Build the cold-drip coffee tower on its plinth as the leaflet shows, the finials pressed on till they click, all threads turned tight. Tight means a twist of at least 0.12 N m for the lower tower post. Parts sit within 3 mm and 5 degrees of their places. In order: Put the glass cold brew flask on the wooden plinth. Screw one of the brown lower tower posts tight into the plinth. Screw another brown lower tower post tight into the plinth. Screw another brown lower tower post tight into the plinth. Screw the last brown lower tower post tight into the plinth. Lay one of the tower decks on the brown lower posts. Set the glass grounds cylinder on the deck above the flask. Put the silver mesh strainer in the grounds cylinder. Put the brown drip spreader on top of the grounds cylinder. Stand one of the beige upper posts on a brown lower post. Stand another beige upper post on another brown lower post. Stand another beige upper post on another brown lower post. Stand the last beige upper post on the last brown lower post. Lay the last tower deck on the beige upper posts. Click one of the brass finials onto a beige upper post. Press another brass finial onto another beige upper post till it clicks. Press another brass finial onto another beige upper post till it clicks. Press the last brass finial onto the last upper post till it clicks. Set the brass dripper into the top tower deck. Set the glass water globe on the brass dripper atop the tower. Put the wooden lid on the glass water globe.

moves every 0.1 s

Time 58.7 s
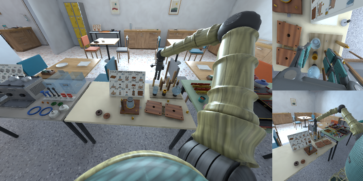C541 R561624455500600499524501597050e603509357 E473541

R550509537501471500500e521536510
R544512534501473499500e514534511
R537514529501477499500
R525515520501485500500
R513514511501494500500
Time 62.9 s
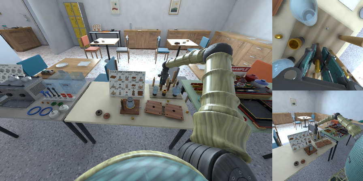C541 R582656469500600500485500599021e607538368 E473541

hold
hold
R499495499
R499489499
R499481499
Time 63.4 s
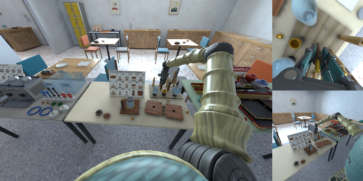C541 R582653469500600500485499599021e607537368 E473541

R499474499
R499474499
R499479499
R499488500
R500495500
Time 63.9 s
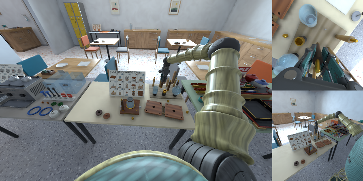C541 R582644469500600500485500599020e609531365 E473541

hold
hold
hold
R498488499
R496476498500499500500
R488461494500491500500e506484490
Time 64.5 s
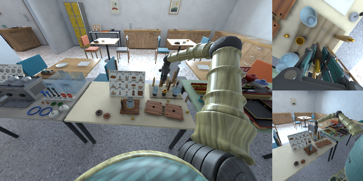C541 R581639469500600500484499599020e609529364 E473541

R477453489500481499500e507481488
R462455482500473499500e503479489
R450465476499469500500
R442478472499468500500
R437487470499467500500
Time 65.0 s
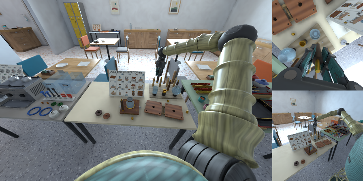C541 R564621461500600501446499584020e609518358 E473541

R436495470499467500500e489494503
R438501470499467500500
R440507471500467501500
R441510472500468501500
R439511471499467501500e478502512
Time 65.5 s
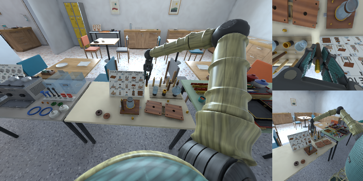C541 R528621445500600501405500532020e600515362 E473541

R437513469499467500500e475505514
R439516470500467501500
R441518471500467501500
R441520472500468501500
R442523472500468501500e464511516
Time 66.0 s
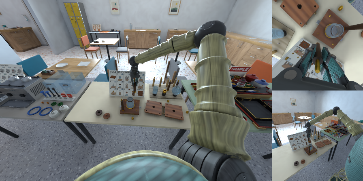C541 R496630430500600500404500472020e583517370 E473541

R448526475500470501500e467516516
R457527478500474501500e471516514
R471525485500483501500e477514511
R485519492500493501500e486510507
R495510497e495506503
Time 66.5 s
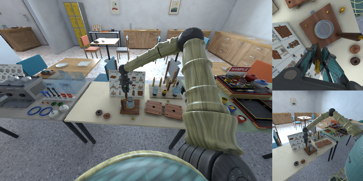C541 R477643421500600500422500438020e570523376 E473541

R499503499500500500500
hold
hold
hold
R498501501
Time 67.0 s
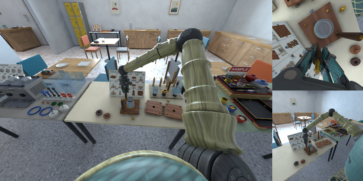C541 R476644421500600500422500438020e569524377 E473541

R497502502
R496503502
R496502501
R496502501
R496503501
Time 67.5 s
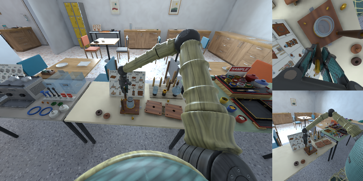C541 R475645422500600500422500438020e567525377 E473541

R496504502
R497504501
R498504500
R498505500
R499505500
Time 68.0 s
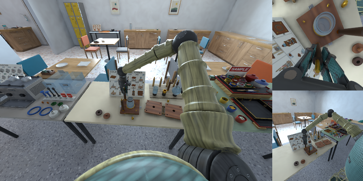C541 R473648423500600500422500438020e564526378 E473541

R499505500
R500504499
R500504499
R500505500
R500505500
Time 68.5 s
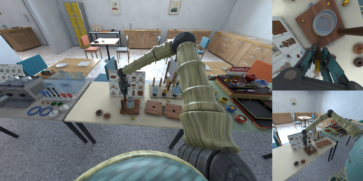C541 R473651422500600500422500438020e564528379 E473541

R500505500
R500505499
R500506499
R500508499
R500500500
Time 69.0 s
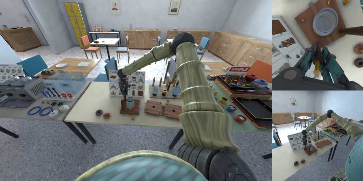C541 R473652423500600500422500438020e563528380 E473541

hold
hold
hold
hold
hold
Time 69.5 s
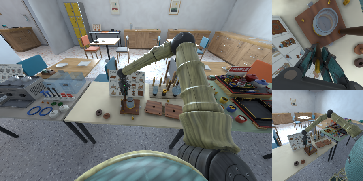C541 R473652423500600500422500438020e563528379 E473541

R500500499500513500500
R500500499500527500500
R500500499500540500500
R500500499500548500500e487487496
R500500499499553500500
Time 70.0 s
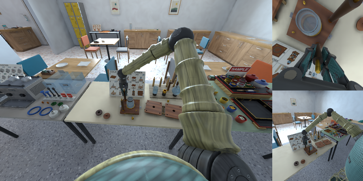C541 R473652423499600500400499498020e559523378 E473541

R501500499499555500500
R501500499499556500500
R501500500500556499500
R501500500500556499500e473482491
R501500500499556499500
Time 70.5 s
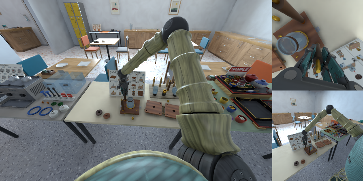C541 R473652423499600501448499585021e547513374 E473541

R501499500499556499500
R501499500500556499500
R501499500500557499500
R502499500500556499500
R502499500500556499500
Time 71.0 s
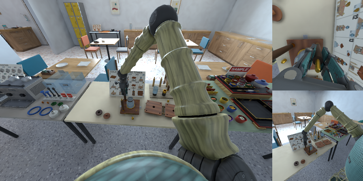C541 R473652422499600500547500588020e530504367 E473541

R502499501500556499500e464490485
R502499501500556499500
R502499501500556499500
R502499501500556498500
R503499501500556498500
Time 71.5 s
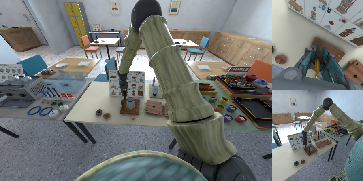C541 R473652422499600499600501502021e512500360 E473541

R503499501500556499500
R503499501500556499500e464500484
R503499501500556498500
R503498501501555498500
R503498502501547498500
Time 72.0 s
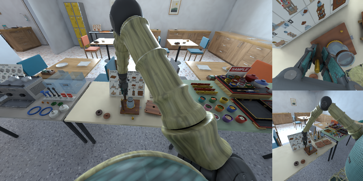C541 R473653422499600499554500416020e494500351 E473541

R504499502501534499513
R504499502500509499500
R503499501500483498500
R500500500500462499500
R498500499500450499500e531495514
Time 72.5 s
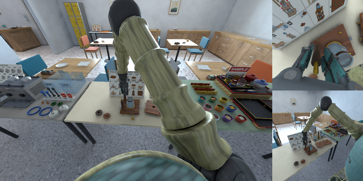C541 R474653423500600499569500428034e493501351 E473541

R498499499500444500500
R499500499500444500500
R500500500500445500500
R499500499500444500500
R499500499500444500500
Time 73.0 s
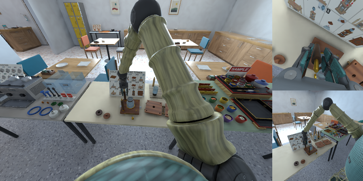C541 R473652422500600500597500524034e512500359 E473541

R500500499500445500500
R500500500500445500500
R499500499500445500500
R499500499500444500500
R500500499500444499500
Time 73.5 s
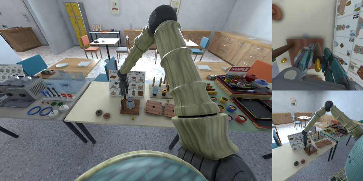C541 R473652422500600500528500596034e529504367 E473541

R500500500500445500500
R499500500500445500500e535518514
R500500500500444500500
R500500499500444500500
R499500499500445500500
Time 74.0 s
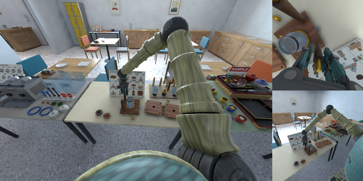C541 R473652422500600500431500573034e547513374 E473541

R499500499500444500500
R499500499500444500500e526520509
R500500499500444500500
R500500500500445500500
R500500500500447500500
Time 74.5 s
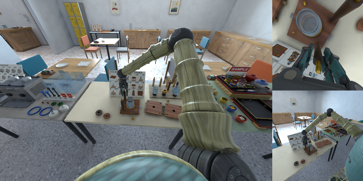C541 R473652422500600500403500478034e558523378 E473541

R499500499500454501500e516516505
R500500499500465501466
R500500500500488500500
R499500500500515500500
R500500500500536500500e492490497
